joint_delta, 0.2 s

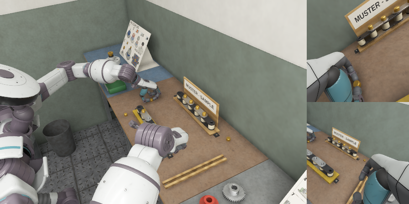R joints 143 83 -87 120 -82 66 -150, 636 -335 1023, -6 25 -97, 97 26 0, 21, tips 24 29 134, 25 87 135, 9 54 93. L joints 114 57 -76 111 55 -74 56, 794 245 849, 1 0 -100, -100 0 -1, 6, tips 24 -38 132, 27 -74 134, 9 -54 89. Torso joints 275. Base. Camera 391 -887 1693, 28 76 -58, 91 -41 -10

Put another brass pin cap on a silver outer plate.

R500500500500500500500499t500500500i500500500m500500500 L512493509511509477507494t501496499i501505499m500500496 B500500500
